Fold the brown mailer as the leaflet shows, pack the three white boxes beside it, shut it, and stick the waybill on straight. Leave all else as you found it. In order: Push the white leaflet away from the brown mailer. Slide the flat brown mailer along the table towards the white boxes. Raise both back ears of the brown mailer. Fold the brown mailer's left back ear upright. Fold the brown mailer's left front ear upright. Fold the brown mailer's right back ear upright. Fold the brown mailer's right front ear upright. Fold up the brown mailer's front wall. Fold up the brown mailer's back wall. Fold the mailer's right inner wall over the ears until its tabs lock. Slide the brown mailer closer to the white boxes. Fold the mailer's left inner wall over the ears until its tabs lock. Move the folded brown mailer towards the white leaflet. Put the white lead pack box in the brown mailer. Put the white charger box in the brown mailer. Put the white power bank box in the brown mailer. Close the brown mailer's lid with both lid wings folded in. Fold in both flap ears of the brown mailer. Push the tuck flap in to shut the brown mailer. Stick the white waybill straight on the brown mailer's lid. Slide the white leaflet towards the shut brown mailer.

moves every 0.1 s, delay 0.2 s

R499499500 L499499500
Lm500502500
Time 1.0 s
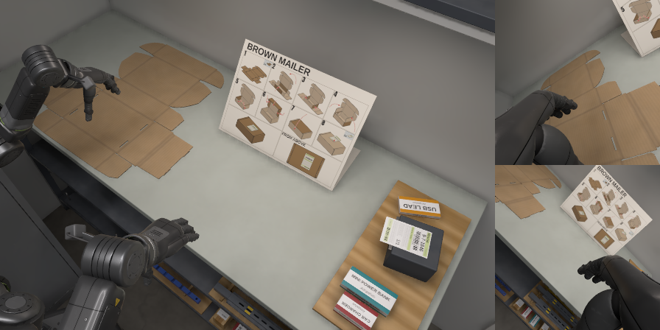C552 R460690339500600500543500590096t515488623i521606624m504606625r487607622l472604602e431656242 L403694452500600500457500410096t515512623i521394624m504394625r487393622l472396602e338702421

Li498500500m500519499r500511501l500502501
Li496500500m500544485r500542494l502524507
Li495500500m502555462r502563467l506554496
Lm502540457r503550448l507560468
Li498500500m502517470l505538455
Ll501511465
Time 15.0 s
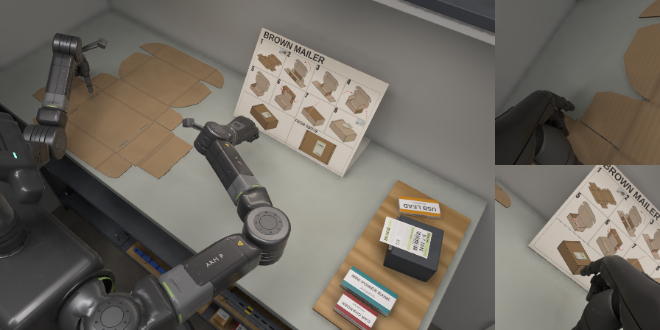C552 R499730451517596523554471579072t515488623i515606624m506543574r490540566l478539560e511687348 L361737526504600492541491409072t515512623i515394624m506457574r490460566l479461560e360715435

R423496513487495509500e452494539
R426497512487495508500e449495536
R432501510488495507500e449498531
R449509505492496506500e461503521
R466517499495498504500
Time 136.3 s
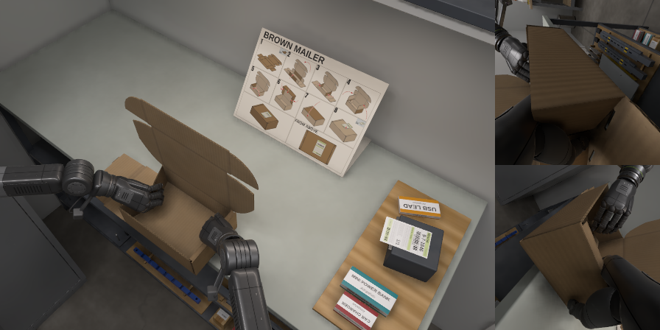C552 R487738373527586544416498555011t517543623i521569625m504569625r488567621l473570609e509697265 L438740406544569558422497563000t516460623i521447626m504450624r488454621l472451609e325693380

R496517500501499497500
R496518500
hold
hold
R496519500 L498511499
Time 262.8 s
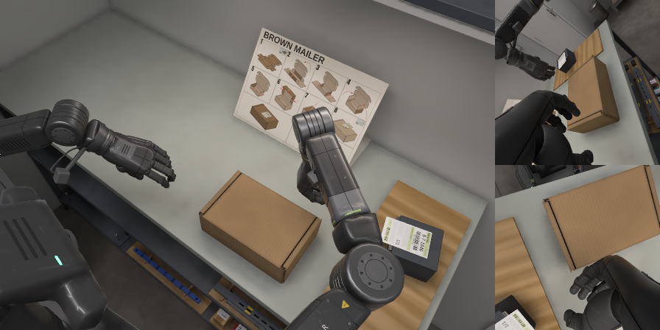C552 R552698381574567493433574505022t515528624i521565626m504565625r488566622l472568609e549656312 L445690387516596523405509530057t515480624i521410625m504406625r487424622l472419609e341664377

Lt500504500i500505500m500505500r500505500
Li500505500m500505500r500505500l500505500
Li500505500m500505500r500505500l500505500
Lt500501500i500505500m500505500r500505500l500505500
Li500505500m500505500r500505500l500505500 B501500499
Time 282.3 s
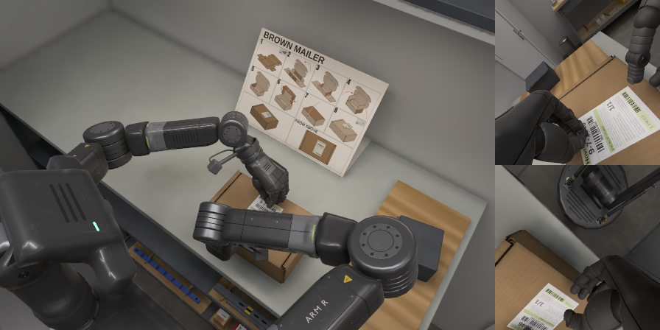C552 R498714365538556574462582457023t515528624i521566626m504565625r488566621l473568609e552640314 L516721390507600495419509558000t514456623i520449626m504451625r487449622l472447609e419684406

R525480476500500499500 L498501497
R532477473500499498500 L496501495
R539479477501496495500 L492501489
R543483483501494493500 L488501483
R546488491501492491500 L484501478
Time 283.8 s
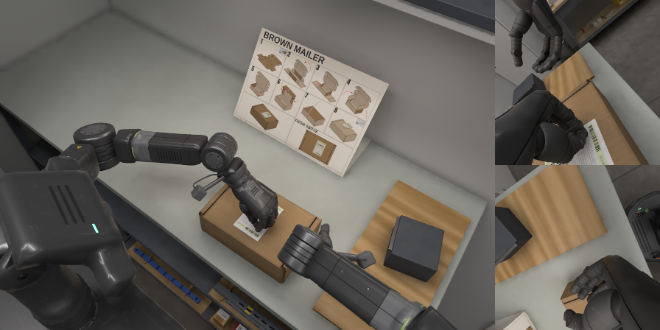C552 R545699355529541586505590456023t515528624i521566626m504565625r488566621l473568609e570634268 L509721373507600495419509558000t514456623i520449625m504451625r487449622l472447609e413686406

R519501513502488485500 L517501533
R519501513502488485500 L503501529
R519501513502487485500 L489501525
R519501513501487485500e503511494 L477501518
R519501513502487484500e503514494 L472501511
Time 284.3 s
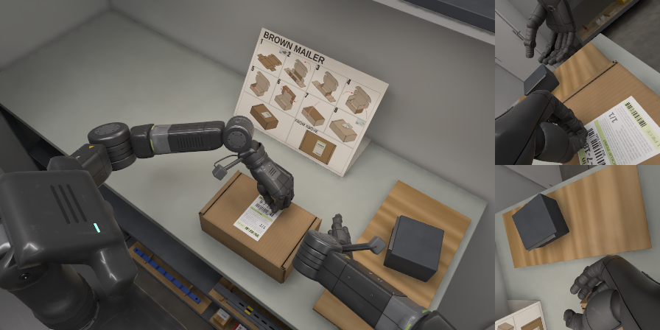C552 R556700363518531593539585464023t515528624i521566626m504565625r488566621l473568609e570636267 L519721388507600494419509558000t514456623i520448626m504451625r487449622l472447609e421684406

R519501513502487485500e503515493 L471501495
R520501513502487485500e502509494 L472501481
R520500513502487485500 L473501470e475501502
R519501513502487485500 L474501466t503487495m500504498e477500501
R516500511501489487500 L477501470
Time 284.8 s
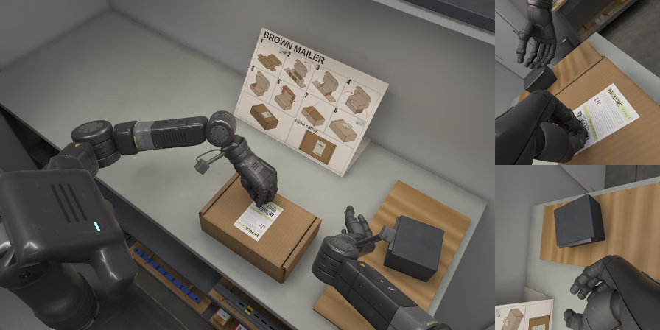C552 R564701369506526596563574477023t515528624i521566626m504565625r488566621l473568609e572641265 L509721391508600495419509558000t514455623i520448626m504450625r487449622l472447609e410685407

R513501508501492490500 L482501477
R507500504 L489501487
R503499501500498498500 L494501494
R499498500
hold
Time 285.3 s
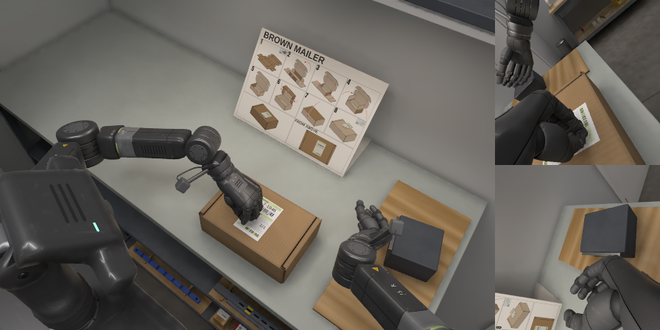C552 R572702375493524597580559492023t515528624i521566626m504565625r488566621l473568609e572643264 L499721378508600495419509558000t514455623i520448626m504450625r487449622l472447609e402685407

hold
hold
hold
R497498500
hold
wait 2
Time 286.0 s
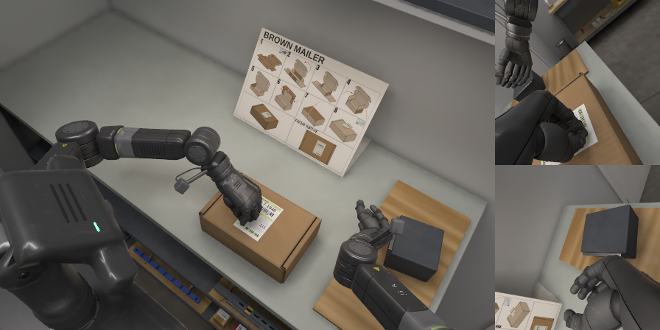C552 R572702375492524597581559492023t515528624i521566626m504565625r488566621l473568609e572643264 L499721377507600495419509558000t514455623i520448626m504450625r487449622l472447609e402685407

R499494505500499499500t500497500i500503500m500503500r500504500l500504500 L492487503499499500500
R499489511501498498500t500492500i500508500m500508500r500508500l500508500 L487472511497496500500t502496498i500503498m500497500r500495501l499495501
R499483518501497496500i500507500 L484462535488485497500t501512501i501489501m500484502r500485501l499486501
R499480522501497495500 L483464557477473495500t501523502i501480500m499480501r500480501l499481500
R500477525500496495500 L483467573470464493500t501523502i500482500m500486500r501487499l501484499
R499476525500496495500 L484468578467460492500i500488499m500490499r500491499
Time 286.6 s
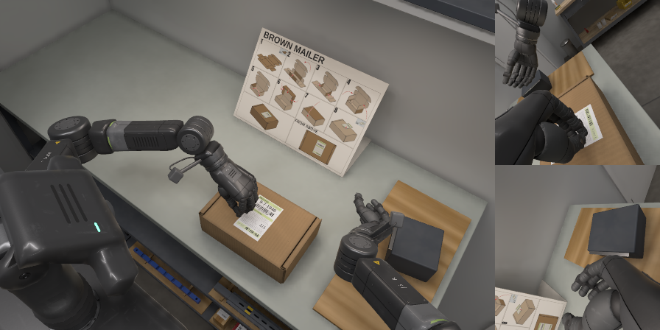C552 R572699378491523597582557494035t515522624i521572626m504572625r488572621l473575609e572641267 L496712382509599490415513551000t514457623i521446626m504445625r487443622l471441610e396682408

R500477524500496495500 L485470577467459492500l501495499e464496493
R500477524501496495500 L485470576467459492500r500497500e469494493
R501477524501496495500 L485470574468460492500e475492494
R501476524501496495500 L484470574468459492500
R501477523501496495500 L484472573467459492500
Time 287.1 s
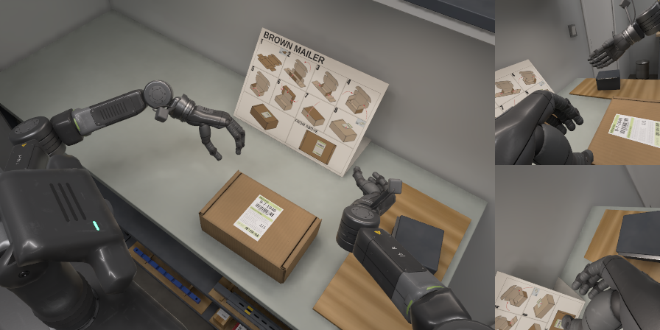C552 R571688391486524596587550500038t515520624i521573626m504573625r488573621l473576609e569635275 L489697417540580456408533478037t515480625i521427625m504427625r487427622l472424609e377680405

R501478523501496495500 L485472571468460492500
R501478523500496495500 L486471568469461492500
R501479522500496496500 L488472565470462493500
R501479521501496496500 L489473561471464493500e503470508
R501480519501496496500 L490473559472465493500
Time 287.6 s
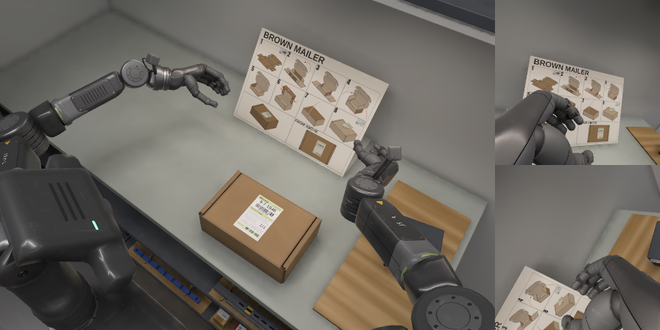C552 R572679401482524595590543506038t515520624i521573626m504573625r488573621l473576609e565629284 L483684449576551459445516418038t515480625i521427625m504427625r488426622l472424609e370675404

R501482517501497496500 L491475553475468494500
R501483515501497496500 L493478545478472495500
R500488511 L495484533483479497500
R500493505500499499500 L498491516491488499500
hold
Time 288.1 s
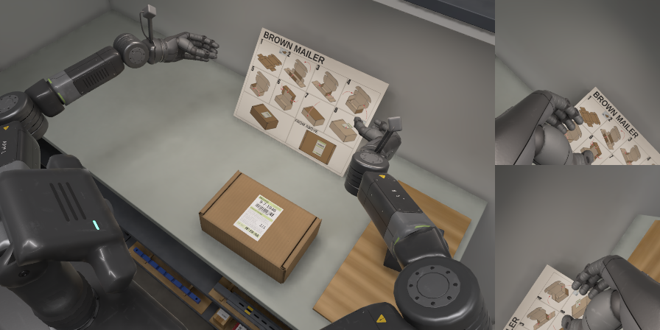C552 R572669413477524594592536513038t515520624i521573626m504573625r488573621l473576609e561624291 L478670482596526494502473404038t515480625i521427625m504427625r488426622l472424609e374663408

hold
L501498497
hold
hold
R501500498 L501499498
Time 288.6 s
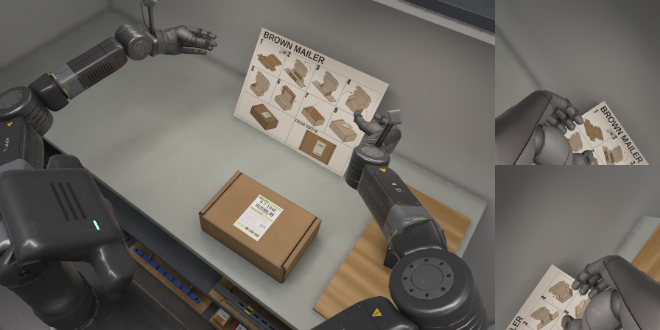C552 R571667414477525594593535514038t515520624i521573626m504573625r488573621l473576609e560623292 L477667487597525502511465407038t515480625i521427625m504427625r488426622l472424609e377661409

R502500497 L502499497
hold
hold
hold
hold
R500501499 L500501498
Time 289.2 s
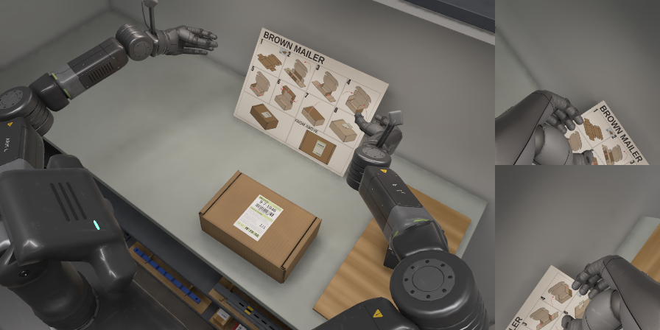C552 R572668414477525594593535514038t515520624i521573626m504573625r488573621l473576609e560623292 L478668486597525502511465407038t515480625i521427625m504427625r488426622l472424609e377661409

R501507499e499504503 L500506498e503516501
R501515499e497509504 L500514499e504529501
R501522499e497514505 L501522499e505539502
R500527499e498518505 L501527500e505541502
R500530499500500500500e500520505 L501528499e504541501
R500528499e501520505 L500527499e504538502
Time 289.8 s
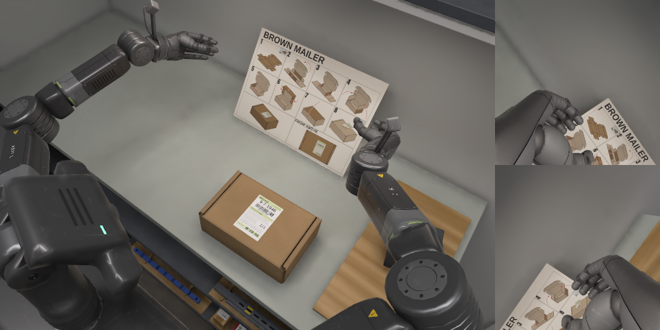C552 R572673414477525594593535514038t515520624i521573626m504573625r488573621l473576609e560626293 L478674486597525502511465407038t515480625i521427625m504427625r488426622l472424609e378670409

R500523499e501518504 L500522498500501500500e503532502
R500518498500500500500e500516503 L500518498e503528503
R500520498e501517503 L501519498500500500500e503530503
R500523498e501518504 L501522499e503532503
R501523499e501518504 L501523499e503532503
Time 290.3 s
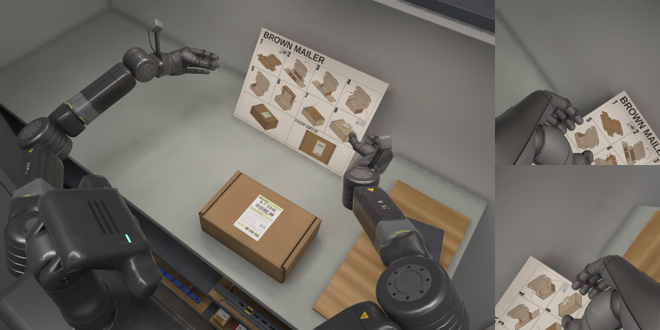C552 R572686414477525594593535514038t515520624i521573626m504573625r488573621l473576609e560635295 L478686487597525501511465407038t515480625i521427625m504427625r488426622l472424609e379687410

R501522499e502518504 L500522499e502532503
R500521499e502517503 L500520498e502531503
R500519499e501516503 L500518498e503531504
R500520498e501516504 L500520498e503533504
R500520498e500516504 L500520498e504535504
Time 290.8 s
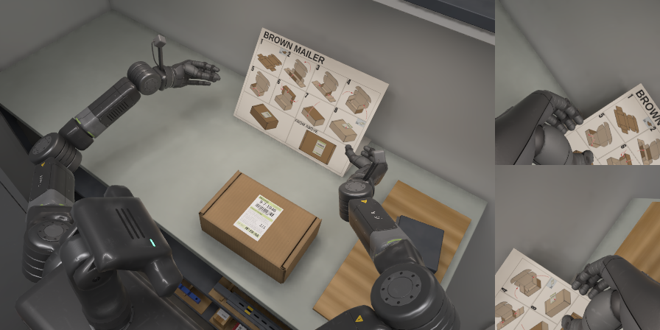C552 R572698414477525594593535514038t515520624i521573626m504573625r488573621l473576609e561644296 L478698487597525502511465407038t515480625i521427625m504427625r488426622l472424609e380703411

R499518498e499514504 L500518498e505536504
R499512498e496509503 L500511498e506533505
R499504498e494502502 L499503497e506525503
R499498497e495497502 L499498497501500499500e505514501
R499496497501500500500e497497502
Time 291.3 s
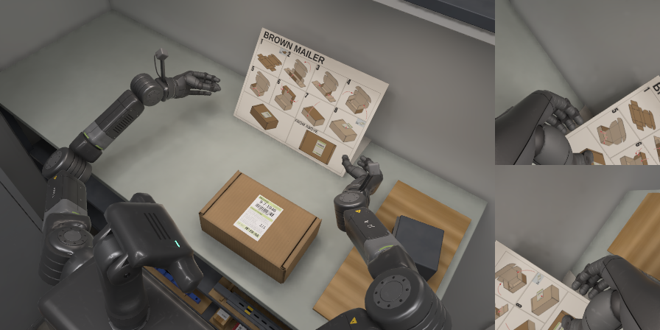C552 R572707414477525594593535514038t515520624i521573626m504573625r488573621l473576609e561650298 L478707487597525502511465407038t515480625i521427625m504427625r488426622l472424609e381719413

L500499498
hold
R501501500
hold
Le495492501
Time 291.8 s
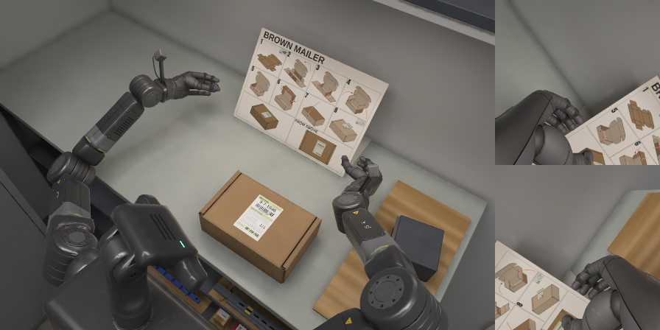C552 R572707414477525594593535514038t515520624i521573626m504573625r488573621l473576609e559649298 L477707486597525502511465407038t515480625i521427625m504427625r488426622l472424609e382722413

Le490483502
Le488478502
Le489478501
Le491479501
Le492480501
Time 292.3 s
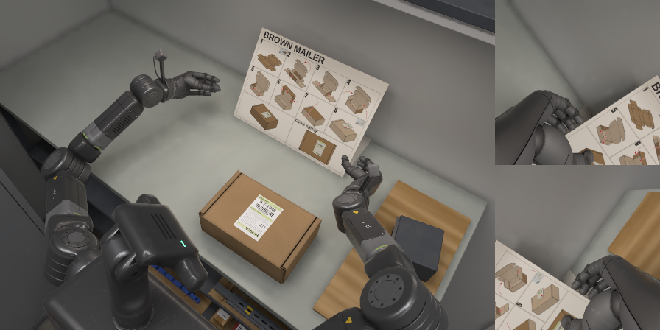C552 R572707414477525594593535514038t515520624i521573626m504573625r488573621l473576609e559649298 L478707486597524502511465407038t515480625i521427625m504427625r488426622l472424609e379717413

Le494481501
Le495482501
Le495481500
hold
hold
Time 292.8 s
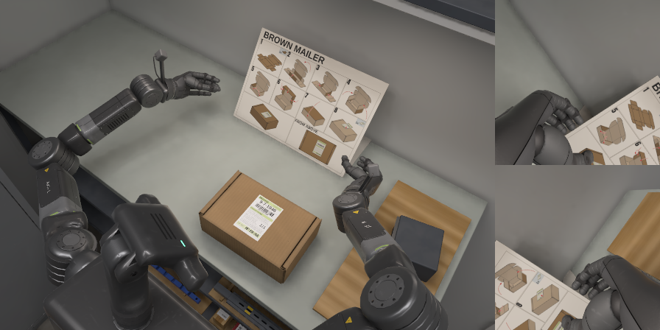C552 R572707414477525594593535514038t515520624i521573626m504573625r488573621l473576609e559649298 L478707486597524502511465407038t515480625i521427625m504427625r488426622l472424609e375708413

hold
hold
hold
R504504505 L505503503e506499503
R507509511 L511509508
R512516520 L518515515
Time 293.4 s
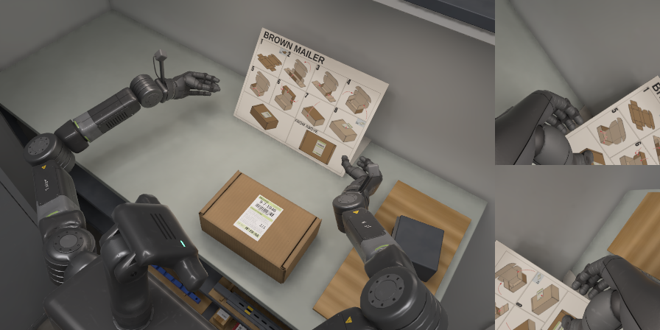C552 R572707414477525594593535514038t515520624i521573626m504573625r488573621l473576609e559650298 L477707486597524502511465407038t515480625i521427625m504427625r488426622l472424609e374705413

R515519525 L521519520
R516521527500500499500 L523521521
R516521527 L523521521
R515520526 L523520519
R513519526 L523518518
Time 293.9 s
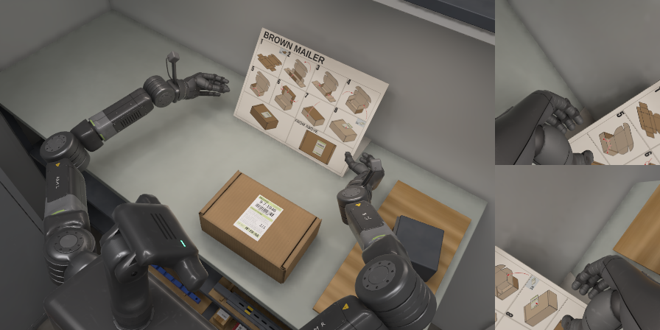C552 R577714422476525594593535514038t515520624i521573626m504573625r488573621l473576609e560658308 L484713493597525502511465407038t515480625i521427625m504427625r488426622l472424609e384707417

R506514523 L522514510500500501500
R497509520 L521509502
R489503516e492511517 L520503493e515499502
R485500514e493510513 L519500488e510497501
R484499512e495509511 L518498485
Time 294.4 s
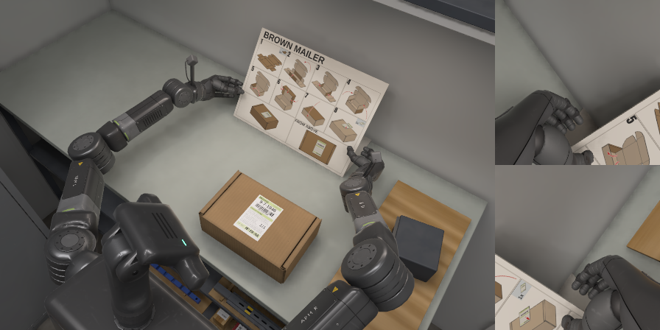C552 R582723437476525594593535514038t515520624i521573626m504573625r488573621l473576609e557668320 L496723502597525501510465407038t515480625i521427625m504427625r488426622l472424609e398711420

R484499509e496508510 L515499484
R485500501 L506499484
R488499493500499500500 L496498484
R489498487 L488498483500499500500
R489498485 L486498482
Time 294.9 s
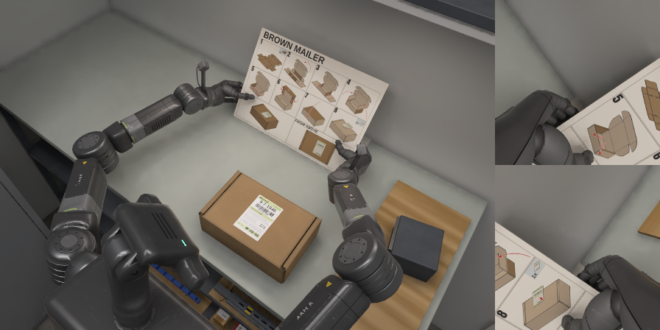C552 R574724442477525594593535514038t515520624i521573626m504573625r488573621l473576609e556671323 L504724496597525502511465407038t515480625i521427625m504427625r488426622l472424609e400711420

R488498485501498500500 L486498482500499500500
R488498485 L486498483500499500500
R488499485 L486499482500499500500l500501500
R488499486500499500500 L486498482500499500500
R489499486 L486498482500499500500
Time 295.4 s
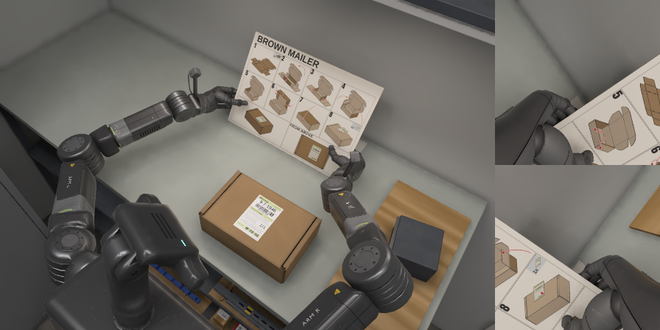C552 R569723437475525594593534516038t515520624i521573626m504573625r488573621l473576609e559669318 L498724489597525503512465407038t515480625i521427625m504427625r488426622l472424609e390711418

R489499487500498500500 L487498483500499500500l501501501
R493499491 L492499488
R497499495 L497499494
hold
hold
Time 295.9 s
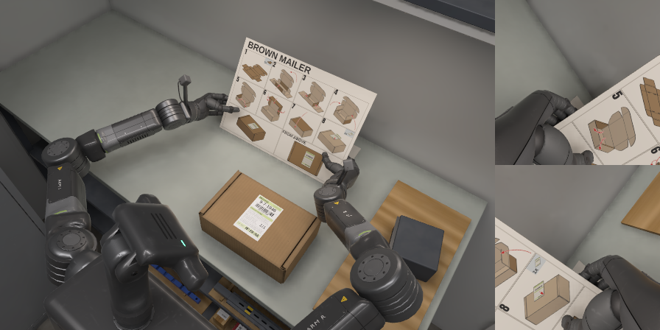C552 R564723430473525593592534518038t515520624i521573626m504573625r488573621l473576609e561667314 L491724481597525505514465407038t515480625i521427625m504427625r488426622l473424610e381712416

hold
Ll500500499
hold
L499498499
Ll499499500
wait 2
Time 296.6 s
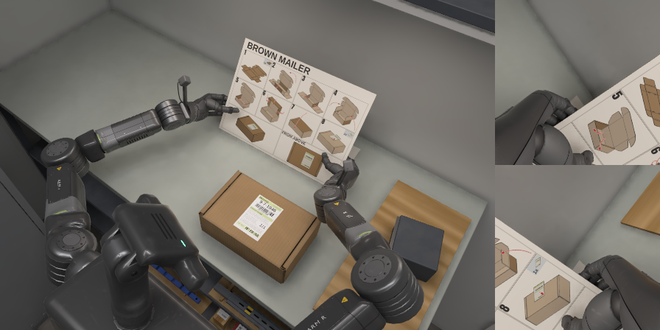C552 R563723430473525593592534518038t515520624i521573626m504573625r488573621l473576609e561667314 L491724481597525505514465407038t515480625i521427625m504427625r488426622l473425609e381712416

R503499499t500497500i500503500m500503500r500503500l500503500 L499498501t500503500i500497500m500497500r500497500l500497500e501496501
R507499498t500491500i500508500m500509500r500509500l500509500 L497498505t500508500i500492500m500491500r500491500l500492500
R513499493t500486500i500513500m500514500r500514500l500513499 L491498510t500513500i500487500m500486500r500486500l500487500
R518498487t500483500i500516500m500516500r500517500l500512499 L484499512t500516500i500484500m500484500r500484500l500485498
R521495480t500487500i500513499m500512500r500513500l500508498 L476495512t500513500i500487500m501487500r500487500l500489497
R520489474 L470489510
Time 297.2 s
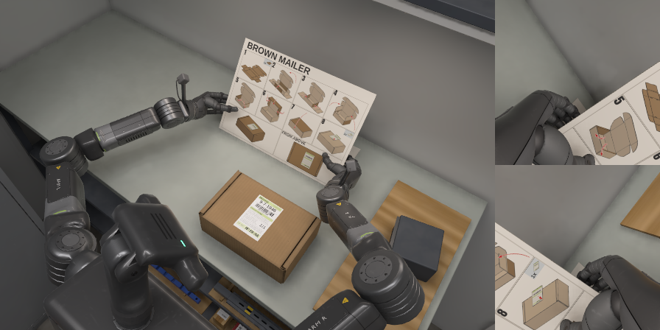C552 R566724430473525593592534518054t515512624i521581626m504582625r488582622l473585609e562667313 L490723483597525505514465407054t515487625i521419625m503418625r488418622l472415609e381710416

R511475466i500503500l500504499 L465474499m500497500
R501461459l500501500 L462460487
R491448452l500501500 L459447475
R485444450l500501500e487455449 L459444470
R485449456e483460454 L465449471
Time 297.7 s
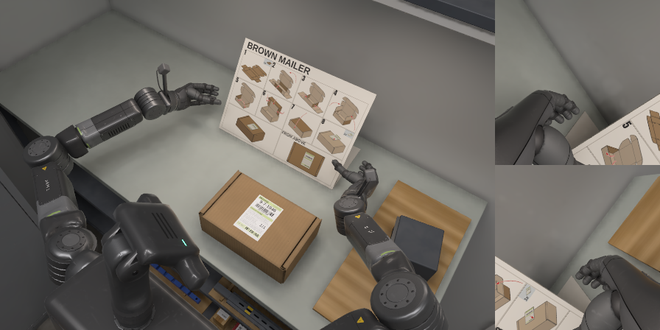C552 R573716417473525593592534518080t515499624i521595625m504594625r488595622l472595607e566661299 L475715485597525505514465407080t515500625i521406625m504406625r488405622l472404607e370706411

R489461466e485472464 L474461477
R495479481e491485479 L486478487
R498492493e497495492 L495491495
R500499499e500499499
hold
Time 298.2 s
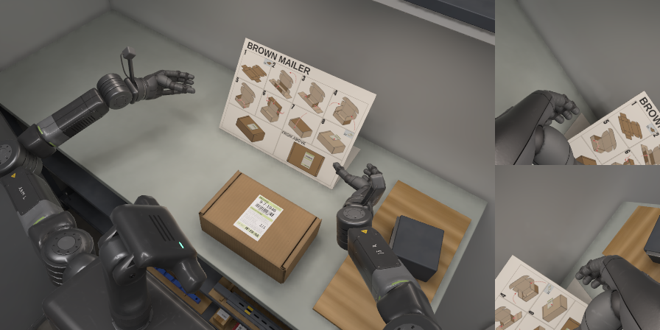C552 R567695399473524593592534518080t515499624i521594626m504594625r488595622l473595607e560644279 L460695474597525505514465407080t515500625i521406625m504406625r488405622l472404606e357699403

hold
hold
hold
R500498498
hold
